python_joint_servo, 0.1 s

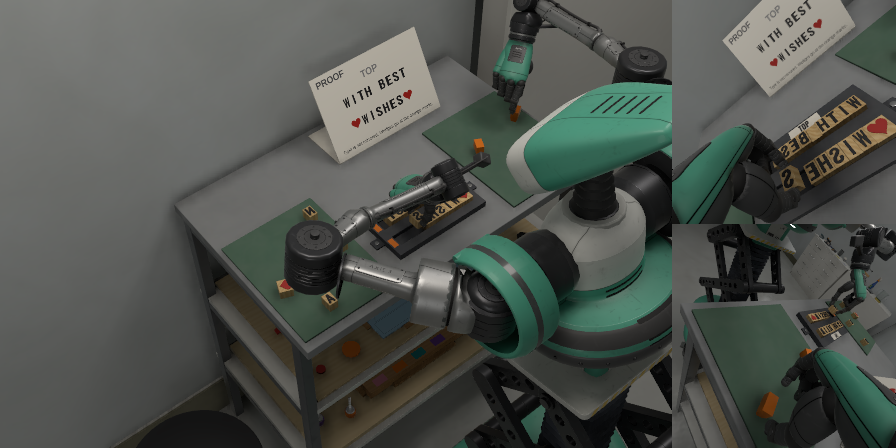R joints 93 44 -84 43 118 -107 -116, 546 -353 909, -1 0 -100, -50 86 0, 29, tips 15 16 124, 15 77 125, 6 43 74, -10 40 66, -21 39 60. L joints 106 41 -102 132 51 -83 96, 423 51 910, 0 0 -100, -100 0 0, 14, tips 15 -26 124, 15 -63 126, 7 -45 63, -10 -43 55, -22 -42 51. Torso joints 218. Base. Camera -522 901 2315, 55 -38 -75, -61 -79 -5
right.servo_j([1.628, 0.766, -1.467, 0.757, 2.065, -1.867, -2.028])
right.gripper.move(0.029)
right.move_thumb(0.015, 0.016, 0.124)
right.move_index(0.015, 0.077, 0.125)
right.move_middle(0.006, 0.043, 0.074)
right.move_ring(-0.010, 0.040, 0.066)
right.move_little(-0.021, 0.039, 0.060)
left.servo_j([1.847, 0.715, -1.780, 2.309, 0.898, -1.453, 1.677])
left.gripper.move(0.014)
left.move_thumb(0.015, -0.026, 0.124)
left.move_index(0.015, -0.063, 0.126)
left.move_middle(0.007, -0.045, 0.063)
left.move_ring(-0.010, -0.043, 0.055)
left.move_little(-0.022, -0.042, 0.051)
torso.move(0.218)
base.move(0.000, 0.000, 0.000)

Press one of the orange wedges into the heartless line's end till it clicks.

right.servo_j([1.629, 0.762, -1.468, 0.756, 2.062, -1.865, -2.028])
left.servo_j([1.847, 0.718, -1.780, 2.309, 0.899, -1.451, 1.675])
left.gripper.move(0.000)
left.move_thumb(0.016, -0.039, 0.121)
left.move_index(0.017, -0.049, 0.121)
left.move_ring(-0.010, -0.044, 0.055)
left.move_little(-0.021, -0.041, 0.052)
